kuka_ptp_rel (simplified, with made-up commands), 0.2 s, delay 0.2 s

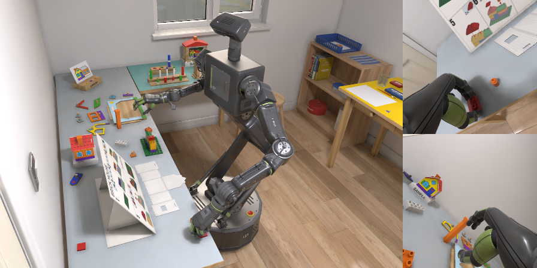R joints -39 31 10 131 -39 -31 60, 378 -380 111, 64 -30 -71, 73 -6 68, 55, tips 15 12 124, 24 81 125, 6 81 125, -10 40 66, -22 39 60. L joints 29 62 -35 71 76 -47 -16, 508 488 20, -5 1 -100, -98 18 5, 26, tips 15 -24 124, 24 -65 126, 6 -65 125, -10 -40 62, -21 -40 56. Torso joints 396. Base. Camera 1033 1226 1109, -47 -68 -56, -84 54 3

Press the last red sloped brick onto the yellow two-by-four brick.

R: GRIP(55.1)
L: PTP_REL {A1 -3.73, A2 4.15, A3 0.72, A4 10.29, A5 -6.55, A6 3.86, A7 10.26}
L: GRIP(11.8)
L: SET_ring({ring_x 0.0, ring_y -0.5, ring_z -1.4})
L: SET_little({little_x -0.2, little_y -0.7, little_z -1.0})
